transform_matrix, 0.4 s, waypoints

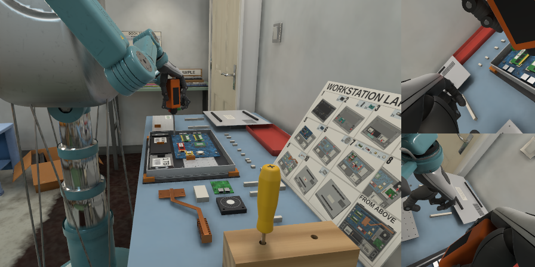R 328 112 174, 2 2 -100, 86 50 2, 36, tips 15 20 124, 21 70 125, 4 71 125. L 345 246 89, 0 -1 -100, -100 8 0, 28, tips 16 -17 107, 16 -77 107, 6 -44 74. Base. Camera 267 -908 348, 15 94 -30, 99 -16 0
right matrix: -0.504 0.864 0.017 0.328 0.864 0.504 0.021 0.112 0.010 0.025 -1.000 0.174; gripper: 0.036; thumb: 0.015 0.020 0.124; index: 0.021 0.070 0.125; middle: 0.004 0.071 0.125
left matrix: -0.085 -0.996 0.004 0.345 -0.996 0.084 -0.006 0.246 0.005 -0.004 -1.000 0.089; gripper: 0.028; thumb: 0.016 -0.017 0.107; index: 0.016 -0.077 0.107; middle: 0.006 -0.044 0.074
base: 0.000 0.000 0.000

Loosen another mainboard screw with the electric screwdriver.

right matrix: -0.503 0.864 0.014 0.327 0.864 0.503 0.014 0.110 0.005 0.019 -1.000 0.167; gripper: 0.021; thumb: 0.017 0.049 0.116; index: 0.020 0.051 0.119; middle: 0.004 0.061 0.122
left matrix: -0.085 -0.996 0.003 0.346 -0.996 0.085 -0.006 0.246 0.005 -0.003 -1.000 0.089; index: 0.016 -0.076 0.108
